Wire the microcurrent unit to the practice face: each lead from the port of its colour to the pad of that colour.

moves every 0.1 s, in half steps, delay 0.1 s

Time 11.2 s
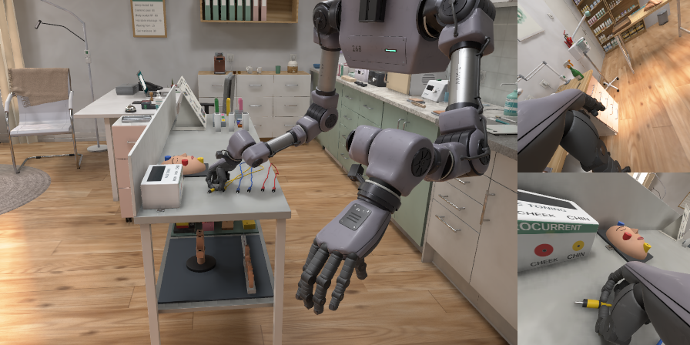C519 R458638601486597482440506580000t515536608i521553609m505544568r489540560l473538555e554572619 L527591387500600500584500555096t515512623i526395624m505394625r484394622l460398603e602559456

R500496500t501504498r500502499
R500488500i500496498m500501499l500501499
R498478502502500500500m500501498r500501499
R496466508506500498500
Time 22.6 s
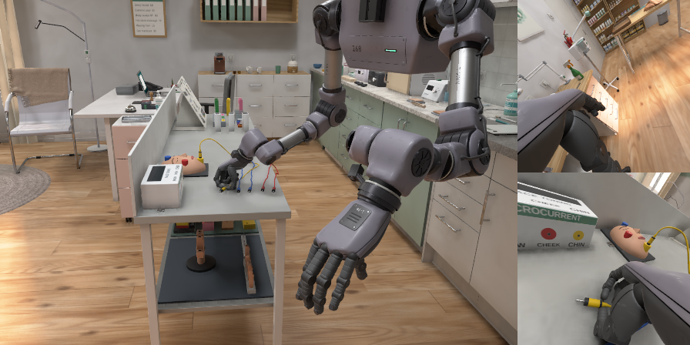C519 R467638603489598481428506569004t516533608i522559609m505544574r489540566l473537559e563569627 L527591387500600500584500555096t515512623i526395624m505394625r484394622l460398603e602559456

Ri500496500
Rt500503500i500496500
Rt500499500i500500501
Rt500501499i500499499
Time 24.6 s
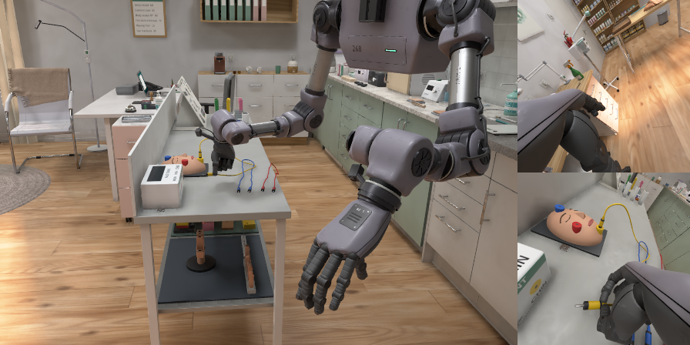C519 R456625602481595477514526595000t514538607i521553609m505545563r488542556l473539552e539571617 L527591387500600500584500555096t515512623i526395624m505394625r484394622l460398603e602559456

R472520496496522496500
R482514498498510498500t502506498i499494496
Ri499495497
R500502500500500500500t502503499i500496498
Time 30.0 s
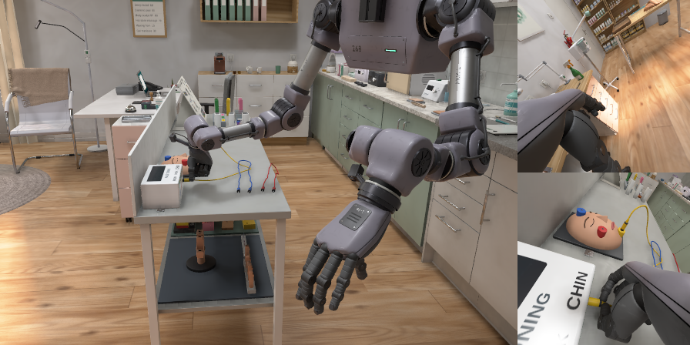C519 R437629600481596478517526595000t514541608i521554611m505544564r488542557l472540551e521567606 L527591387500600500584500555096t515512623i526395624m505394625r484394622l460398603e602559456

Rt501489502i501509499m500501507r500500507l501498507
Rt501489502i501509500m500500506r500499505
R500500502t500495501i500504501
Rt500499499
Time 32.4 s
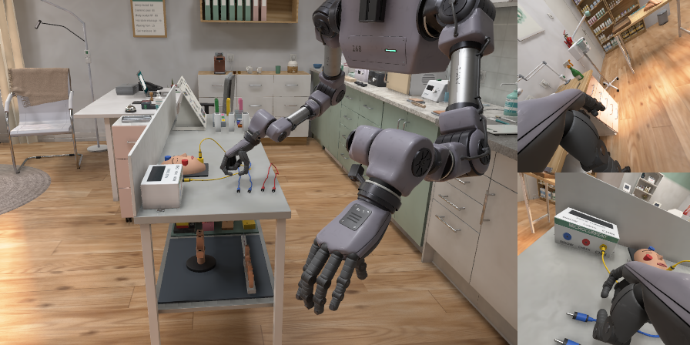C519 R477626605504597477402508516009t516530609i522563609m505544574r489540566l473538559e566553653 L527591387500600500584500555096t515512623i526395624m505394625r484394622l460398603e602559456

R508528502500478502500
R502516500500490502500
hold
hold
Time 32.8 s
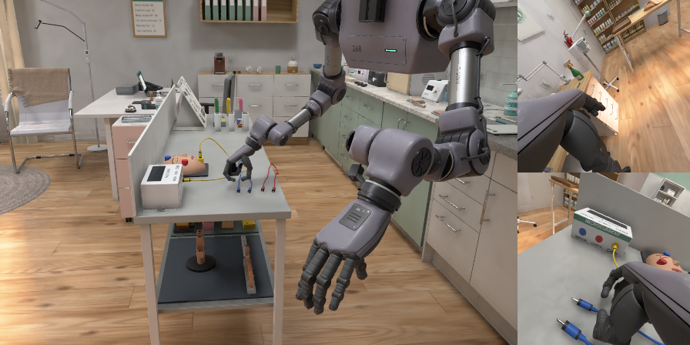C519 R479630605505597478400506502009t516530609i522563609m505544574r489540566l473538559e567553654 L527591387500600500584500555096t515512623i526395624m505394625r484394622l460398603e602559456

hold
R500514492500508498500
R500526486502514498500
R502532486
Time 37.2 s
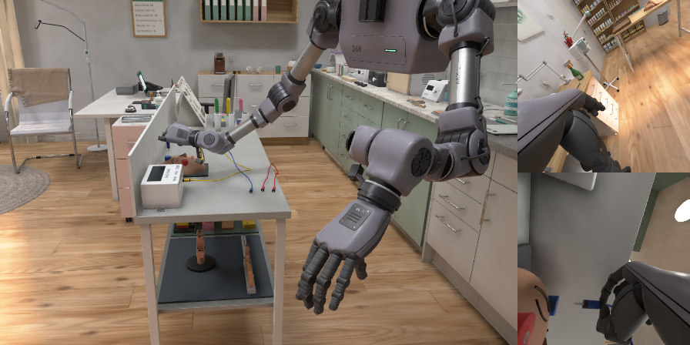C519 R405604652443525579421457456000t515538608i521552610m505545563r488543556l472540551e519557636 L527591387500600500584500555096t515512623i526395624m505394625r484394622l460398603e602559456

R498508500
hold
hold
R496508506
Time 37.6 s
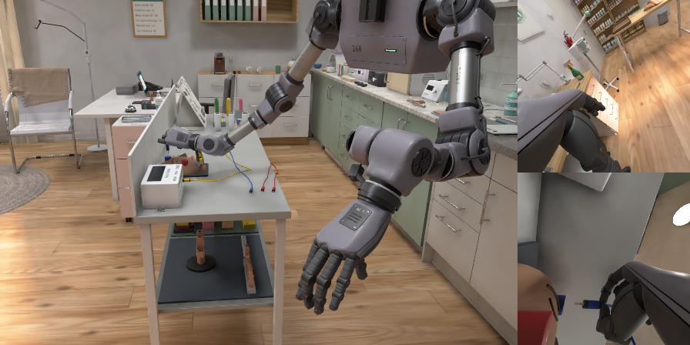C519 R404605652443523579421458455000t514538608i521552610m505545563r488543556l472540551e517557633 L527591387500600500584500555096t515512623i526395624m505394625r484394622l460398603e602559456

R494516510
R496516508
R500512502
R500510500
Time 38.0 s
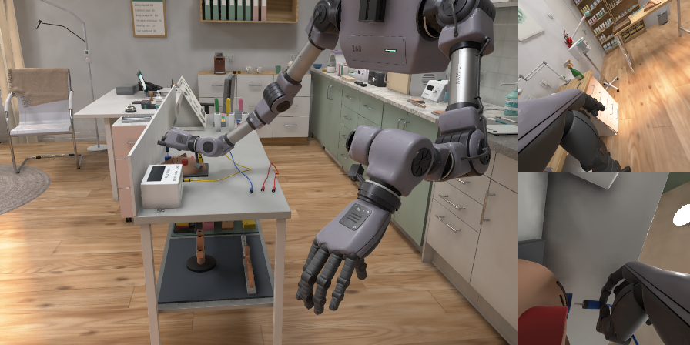C519 R404608653443523579421458455000t514538608i521552610m505545563r488543556l472540551e514557631 L527591387500600500584500555096t515512623i526395624m505394625r484394622l460398603e602559456

R500508500
R500508500
R502510500
hold
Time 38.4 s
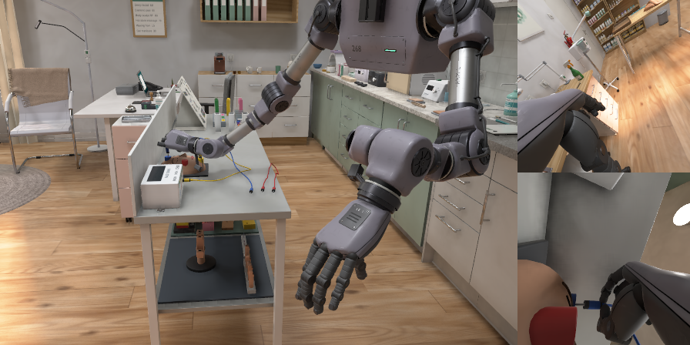C519 R403609653443523579421457455000t514538607i521552610m505545563r488543556l472540551e513557630 L526591387500600500584500555096t515512623i526395624m505394625r484394622l460398603e602559456

hold
hold
R504502498
R504496498
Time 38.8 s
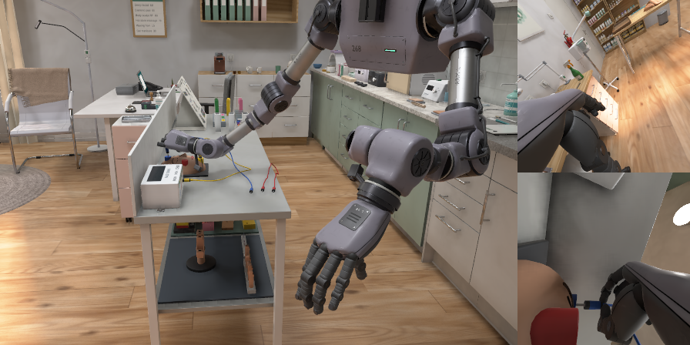C519 R403609653443523579421457455000t513538607i521552610m505545563r488543556l472540551e513557629 L526591387500600500584500555096t515512623i526395624m505394625r484394622l460398603e602559456

R504490500
R502486502
hold
R500496500
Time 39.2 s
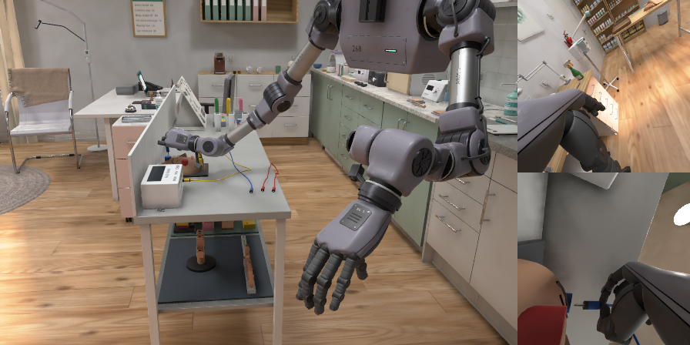C519 R404607653443523579421458455000t514538607i521552610m505545563r488543556l472540551e515557631 L527591387500600500584500555096t515512623i526395624m505394625r484394622l460398603e602559456

hold
hold
R498502498
R496504496
R496506496
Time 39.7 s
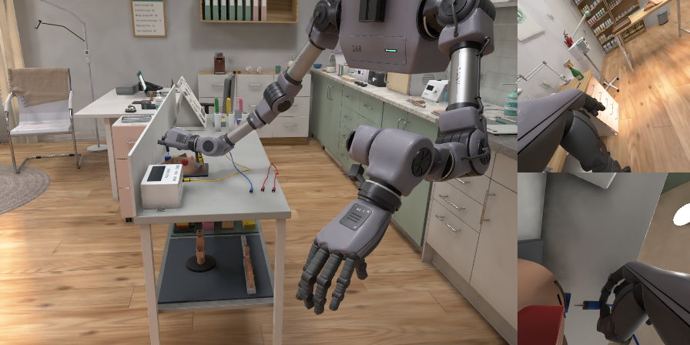C519 R404607653443523579421458455000t514538607i521552610m505545563r488543556l472540551e515557632 L527591387500600500584500555096t515512623i526395624m505394625r484394622l460398603e602559456

R498508498
R500508500
R500508500
R500508500
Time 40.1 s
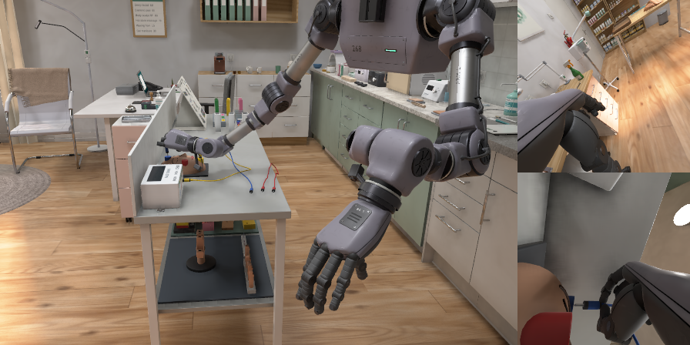C519 R403609653443523579421458455000t514538607i521552610m505545563r488543556l472540551e513557630 L527591387500600500584500555096t515512623i526395624m505394625r484394622l460398603e602559456

R500508500
hold
hold
hold
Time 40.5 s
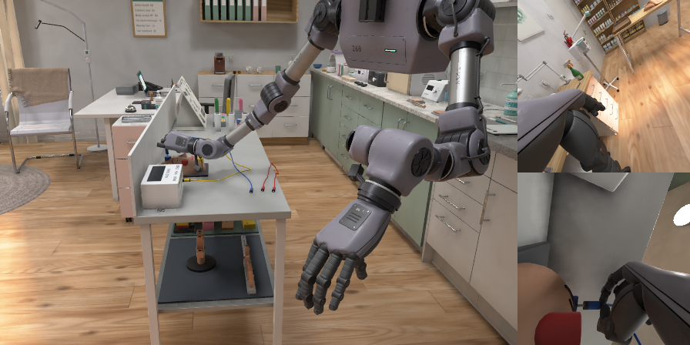C519 R403610653443523579421458455000t514538607i521552610m505545563r488543556l472540551e512557629 L527591387500600500584500555096t515512623i526395624m505394625r484394622l460398603e602559456

R504506498506496492500t504513494i499487491
R508508498512494484500t504516491i499484488
R512510500516494480500i499483488
R512510500516494480500t505516491i499483487
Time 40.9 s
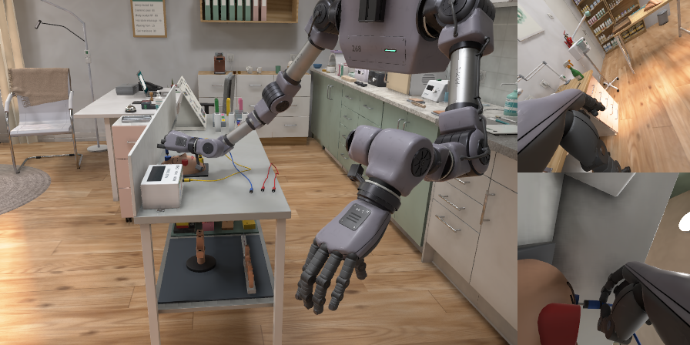C519 R403610652442522579420465451000t514539607i521552610m505545563r488543556l472540551e514557630 L526591387500600500584500555096t515512623i526395624m505394625r484394622l460398603e602559456

R512512500510496486500
R510514500
R510520500502500496500
R512524498
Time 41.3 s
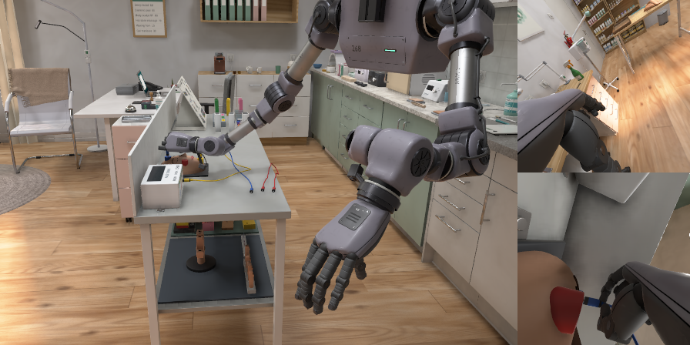C519 R404611652442522579419473448000t514539607i521553611m505545563r488543556l472540551e516557633 L526591387500600500584500555096t515512623i526395624m505394625r484394622l460398603e602559456

R514528498500500494500
R516528498
R514524500
hold
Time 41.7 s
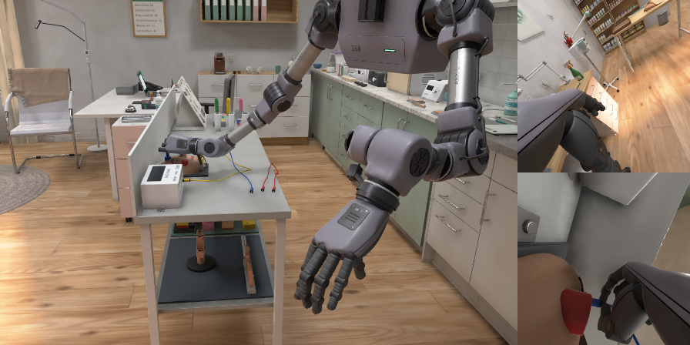C519 R404612652442522579419474448000t514540607i521553611m505545563r488543556l472540551e515557632 L526591387500600500584500555096t515512623i526395624m505394625r484394622l460398603e602559456

R512522500
R510520500500500496500
R508512500502500498500
R504504500502500500500
R504504502
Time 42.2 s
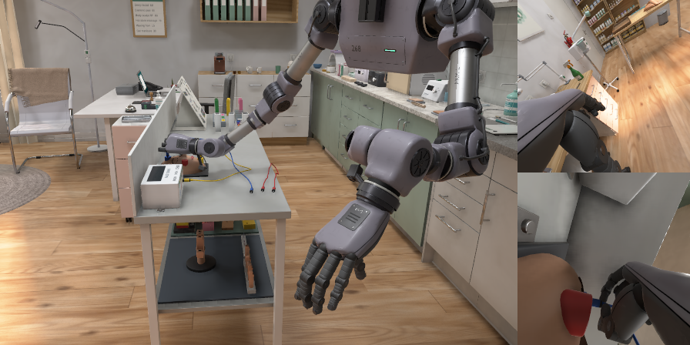C519 R404612652442522579419473448000t514540607i521553611m505545563r488543556l472540551e515557632 L526591387500600500584500555096t515512623i526395624m505394625r484394622l460398603e602559456

R504504502
hold
hold
R502500500500500500500
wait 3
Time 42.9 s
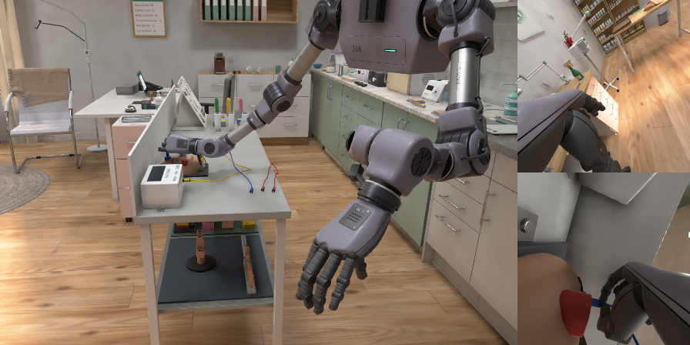C519 R404612652442521579419473448000t514539607i521553611m505545563r488543556l472540551e515557632 L527591387500600500584500555096t515512623i526395624m505394625r484394622l460398603e602559456

hold
Rt503512494i499486489m500500502r500499502l500500501
Rt502501498i500497495m500499506r500499505l500499504
Rt501492501i501508498m500497508r500498509l500499506
Rt501490501i501510499m500499508r500498508l501498507
Rt501490502i501510500m500500506r500499505l500498505
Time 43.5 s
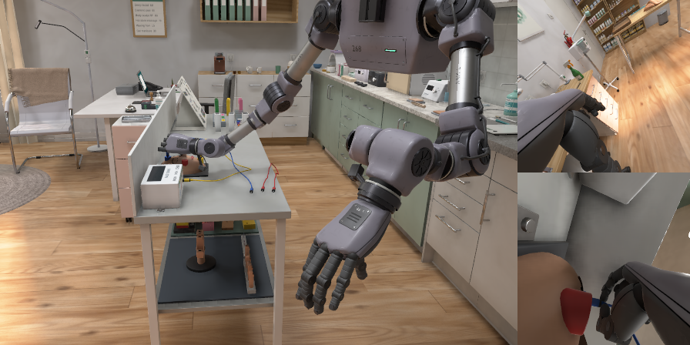C519 R404612652442521579419473448000t515536607i522557609m505543569r489541562l473539555e515557632 L527591387500600500584500555096t515512623i526395624m505394625r484394622l460398603e602559456

Rt500495501i500505501m500501504r500500502
Rt500499500i500501500r500500501
Rt500501500i500499500
R506500492i500499500
R516498482500500498500
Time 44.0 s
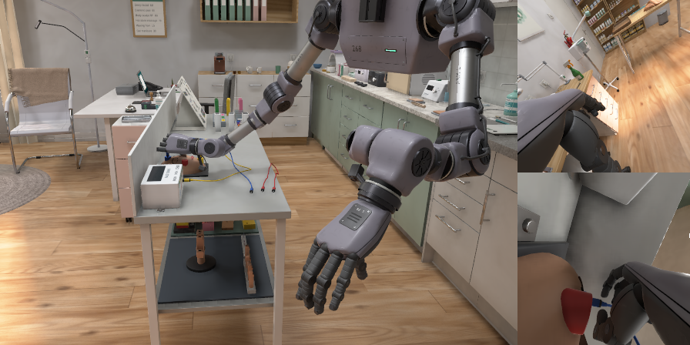C519 R404612652442521579419473448009t516529608i522564609m505544574r489540566l473537559e515557632 L527591387500600500584500555096t515512623i526395624m505394625r484394622l460398603e602559456

R532488472
R546474466496502498500
R566472457482506496500
R588476449464514490500
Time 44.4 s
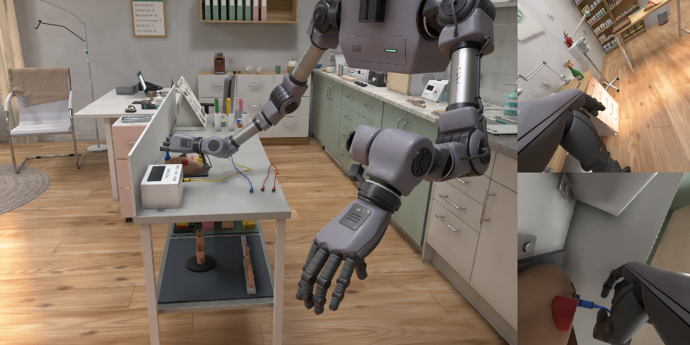C519 R410610647443523579418474449008t516530608i522563609m505544574r489540566l473537559e523559636 L527591387500600500584500555096t515512623i526395624m505394625r484394622l460398603e602559456

R604488443452518486500
R606496445450520486500
R606502447448520486500
R604508449448520486500
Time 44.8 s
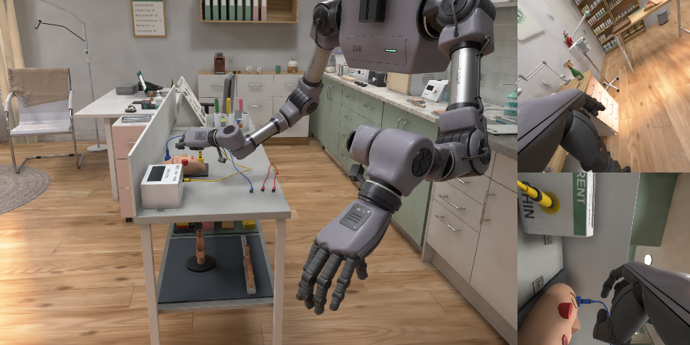C519 R430607636454551573411468467008t516530608i522563609m505544574r489540566l473537559e542561642 L527591387500600500584500555096t515512623i526395624m505394625r484394622l460398603e602559456

R604514451448520486500
R604516451448522484500
R606520453448522484500
R602524455448520484500
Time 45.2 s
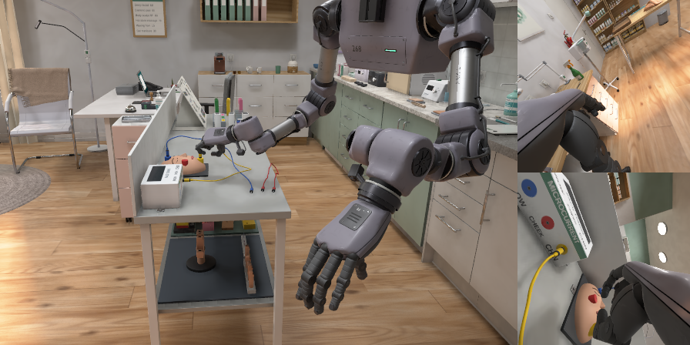C519 R452611625470579554405469492008t516530608i522563609m505544574r489540566l473537559e557562642 L527591387500600500584500555096t515512623i526395624m505394625r484394622l460398603e602559456

R600530457446520484500
R600534459444522484500
R598538461442522484500
R594544463442522482500
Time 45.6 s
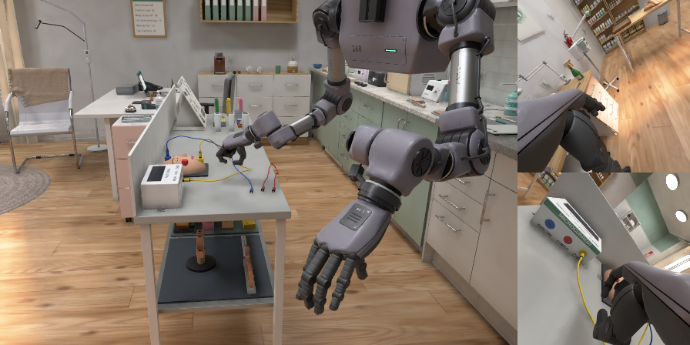C519 R473617614485596523403481516008t516530608i522563609m505544574r489540566l473537559e573560642 L527591387500600500584500555096t515512623i526395624m505394625r484394622l460398603e602559456

R576544471448520484500
R558544480454518486500
R536538488466512490500
R518532494478506494500
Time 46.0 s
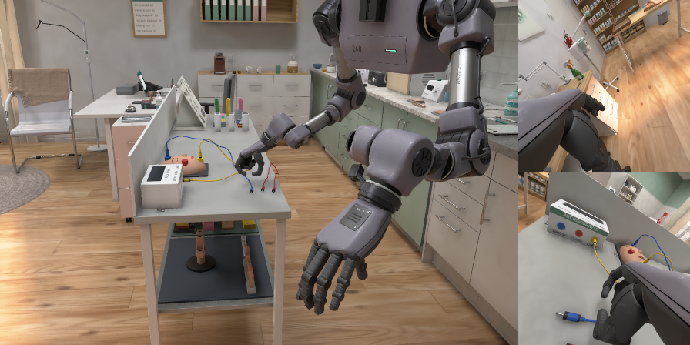C519 R490626606496599487406500533008t516530608i522563609m505544574r489540566l473537559e584555643 L527591387500600500584500555096t515512623i526395624m505394625r484394622l460398603e602559456

R506520498
hold
R500500500500500500500
R500500500
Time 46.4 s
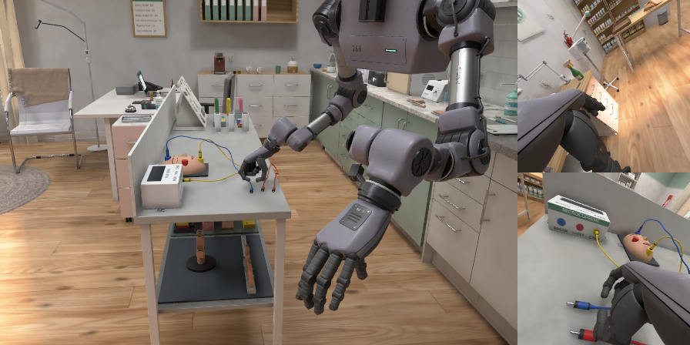C519 R492631605497597478407506536008t516530608i522563609m505544574r489540566l473537559e584554644 L527591387500600500584500555096t515512623i526395624m505394625r484394622l460398603e602559456

hold
R498506490
R494512478500498500500
R492514468500496500500
R490514468500496500500
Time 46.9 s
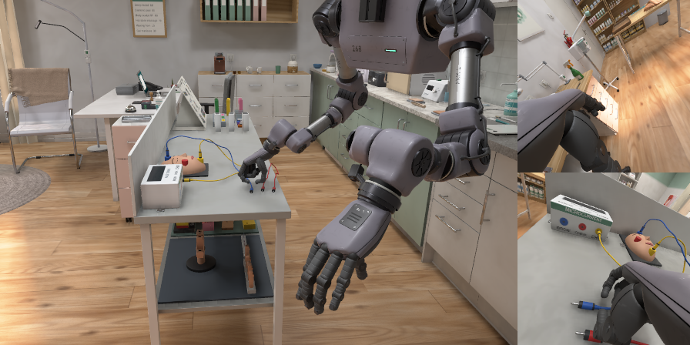C519 R492632603498597478407506535008t516530608i522563609m505544574r489540566l473537559e585556641 L527591387500600500584500555096t515512623i526395624m505394625r484394622l460398603e602559456

R492518480
R492520492
R490514500
R484506502
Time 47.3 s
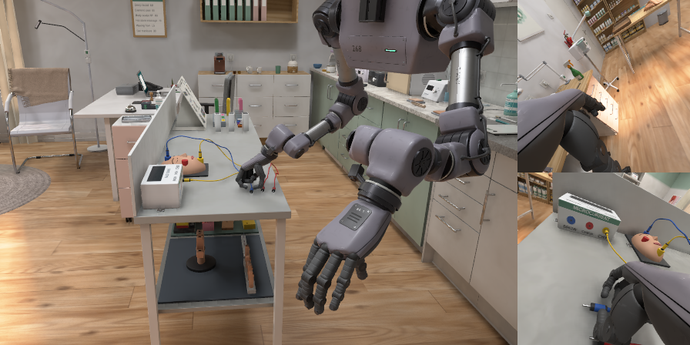C519 R490636599498597478406506534008t516530608i522563609m505544574r489540566l473537559e584560635 L527591387500600500584500555096t515512623i526395624m505394625r484394622l460398603e602559456

R482502502
R484504500
R492504500
hold
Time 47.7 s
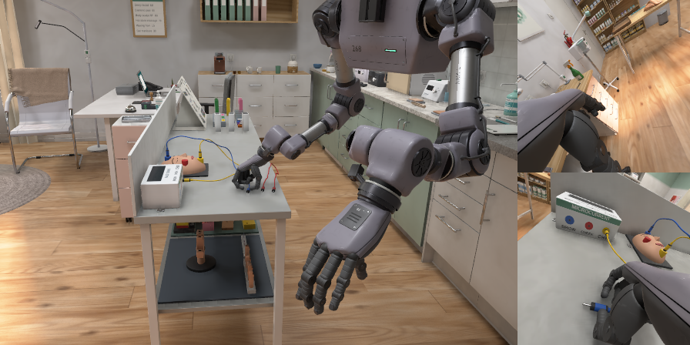C519 R487637599498597478406506534008t516530608i522563609m505544574r489540566l473537559e581561635 L527591387500600500584500555096t515512623i526395624m505394625r484394622l460398603e602559456

R504490502
R508480502
R508472510
R504470518
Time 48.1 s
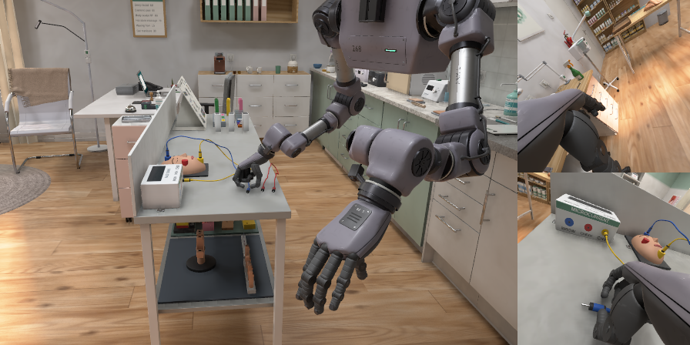C519 R488634600498597478406506534008t516530608i522563609m505544574r489540566l473537559e581560636 L527591387500600500584500555096t515512623i526395624m505394625r484394622l460398603e602559456

R502478518
hold
R500498500
hold
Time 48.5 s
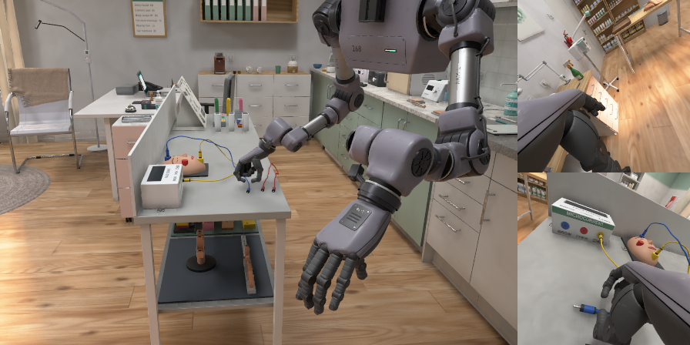C519 R488630602498597478406506534008t516530608i522563609m505544574r489540566l473537559e581557641 L527591387500600500584500555096t515512623i526395624m505394625r484394622l460398603e602559456

hold
R500500502
R504496508500504498500
R508494514500508498500
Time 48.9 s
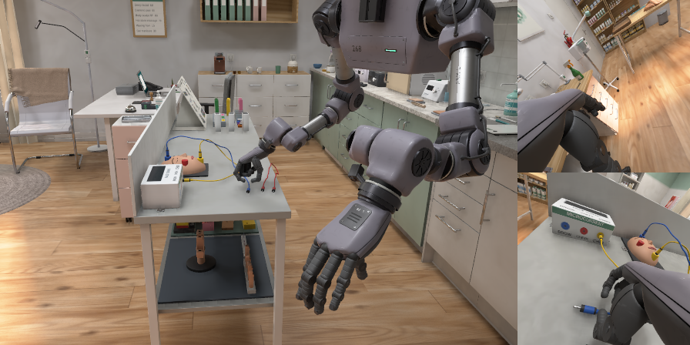C519 R488630602498597478406506534008t516530608i522563609m505544574r489540566l473537559e581557641 L527591387500600500584500555096t515512623i526395624m505394625r484394622l460398603e602559456

R508498516500510500500
R506504514500508500500
R504506508
hold
